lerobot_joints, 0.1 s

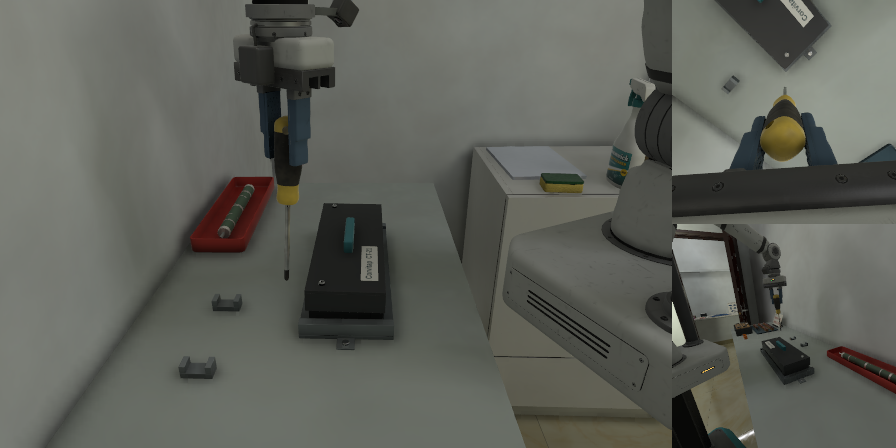R joints -75 20 98 1 61 -39, 194 507 263, -1 3 -100, -92 -40 -1, 33. Torso joints 549. Base. Camera -323 661 422, 84 -35 -43, -39 -92 -2
{"j1.pos": -74.8, "j2.pos": 19.8, "j3.pos": 97.5, "j4.pos": 0.9, "j5.pos": 60.8, "j6.pos": -38.9, "grip.pos": 30, "t1.pos": 548.9, "forward.pos": 0.0, "left.pos": 0.0, "turn_left.pos": 0.0}

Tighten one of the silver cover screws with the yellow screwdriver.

{"j1.pos": -74.4, "j2.pos": 18.3, "j3.pos": 99.6, "j4.pos": 0.7, "j5.pos": 60.4, "j6.pos": -69.8, "grip.pos": 21, "t1.pos": 549.0, "forward.pos": 0.0, "left.pos": 0.0, "turn_left.pos": 0.0}
